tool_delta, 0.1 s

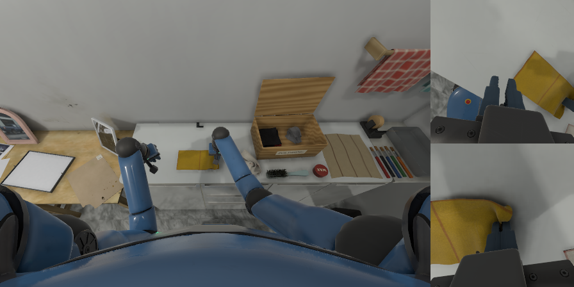R 8 817 416, -7 100 0, 100 7 1, 3. L -283 698 357, 7 95 31, 87 -21 45, 13. Base. Head 0 58. Camera 832, 0 85 53, 100 0 0

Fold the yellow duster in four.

R500501502500500500497 L500500500 B500500500
